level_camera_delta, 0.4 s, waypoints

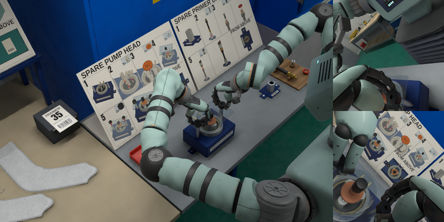R 163 1031 1042, 0 100 -1, -70 1 71, 24, tips 13 21 104, 21 56 106, 6 59 106. L 76 1031 959, 0 100 1, -100 0 -8, 24, tips 10 -21 104, 21 -58 105, 5 -57 105. Base. Camera 1160, -2 71 70, 100 3 0

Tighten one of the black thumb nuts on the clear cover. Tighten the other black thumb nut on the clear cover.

R502501500500405500510t500495500i499506500m500504499 L501500500500404500510t502505500i499496500m500495500 B500500500
